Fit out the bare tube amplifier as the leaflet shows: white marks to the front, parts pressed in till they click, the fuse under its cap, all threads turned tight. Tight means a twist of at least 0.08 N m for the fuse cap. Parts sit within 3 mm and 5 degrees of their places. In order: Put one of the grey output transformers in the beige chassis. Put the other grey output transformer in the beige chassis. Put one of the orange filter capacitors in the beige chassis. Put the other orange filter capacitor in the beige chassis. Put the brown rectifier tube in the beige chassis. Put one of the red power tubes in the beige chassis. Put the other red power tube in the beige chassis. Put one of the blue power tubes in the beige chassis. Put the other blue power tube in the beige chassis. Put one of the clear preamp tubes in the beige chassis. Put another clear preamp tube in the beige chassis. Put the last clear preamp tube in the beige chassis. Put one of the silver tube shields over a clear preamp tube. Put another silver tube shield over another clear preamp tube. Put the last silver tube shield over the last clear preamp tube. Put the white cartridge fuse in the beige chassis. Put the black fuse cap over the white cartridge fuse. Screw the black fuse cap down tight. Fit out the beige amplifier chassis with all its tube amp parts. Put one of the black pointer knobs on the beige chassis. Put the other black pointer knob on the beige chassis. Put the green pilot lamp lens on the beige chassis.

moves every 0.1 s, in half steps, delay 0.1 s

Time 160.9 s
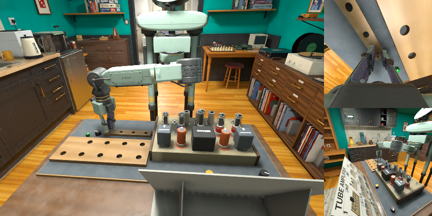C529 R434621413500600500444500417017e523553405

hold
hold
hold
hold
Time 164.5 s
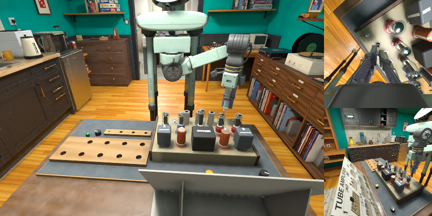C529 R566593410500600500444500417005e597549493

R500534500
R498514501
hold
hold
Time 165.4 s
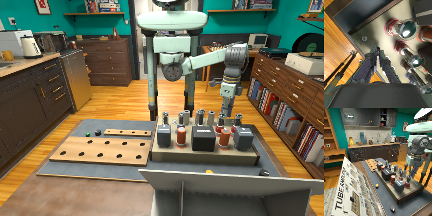C529 R567603410501600499444499417005e598553494

hold
hold
hold
R500508500
R500516500
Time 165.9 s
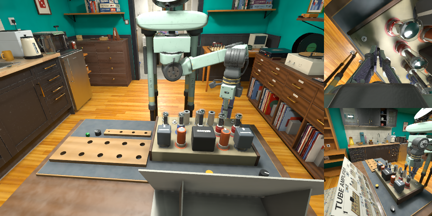C529 R567604410501600499444499417005e599554494

R500518500
R500516500
R500510500
R500506500
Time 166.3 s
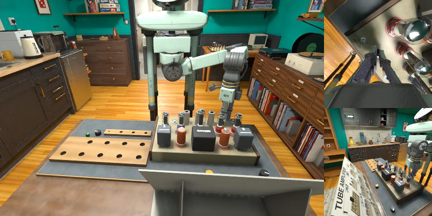C529 R567608410501600499444500417005e599555494

hold
hold
hold
R500500500500500500511
hold
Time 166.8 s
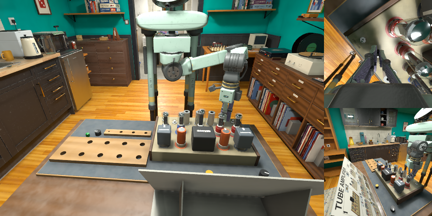C529 R567608410501600499444499417005e599556494

hold
hold
hold
hold
R500488500
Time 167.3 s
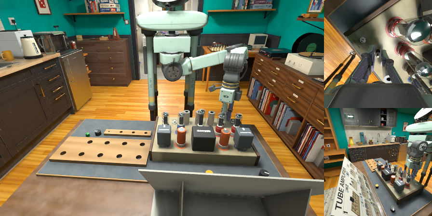C529 R567608410501600499444499417017e599556494

R500468500
R499440498
R497414492503496501500
R490408476503486501500
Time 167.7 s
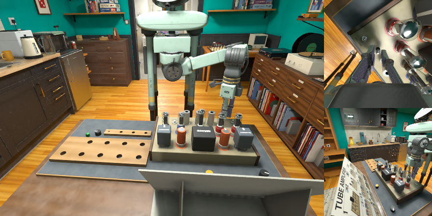C529 R567601410501600499444499417017e598552494

R476418451501472502500
R463440426500454500506e476456416
R454466408500436500500e474472398
R451488401500424500509
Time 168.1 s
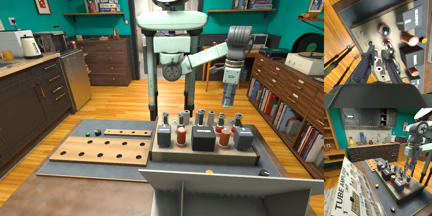C529 R562584400500600500462500407018e594542482

R454502404500420500500e465482404
R452510405499418498504e465500404
R454520408499420498500e462502410
R454530404497420499504e459506412
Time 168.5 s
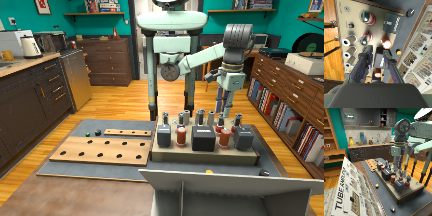C529 R552583379500600501519501402030e587538460

R453538399497420499500e457526406
R453548402497428499500e455534410
R456560412497440499500
R467568433497458499500
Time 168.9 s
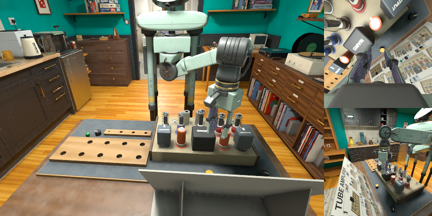C529 R542590359500600501569501428034e577542440

R483578461497476499500
R495582484
R500586496
R500570500
